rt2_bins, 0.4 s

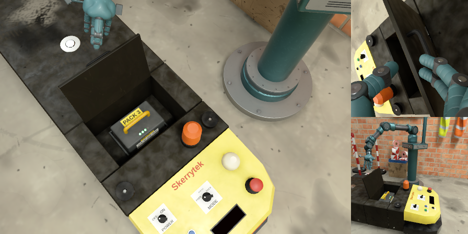R 759 248 582, 16 60 -78, 27 -79 -55, 28, tips 0 -25 144, 35 100 132, 12 21 146, -12 21 146, -35 100 132. Camera 482 829 1350, 0 -40 -92, -100 -6 3

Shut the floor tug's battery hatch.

0 152 116 116 129 138 120 194 128 128 128 128 128 128 128 128 128 128 128 128 128 128 128
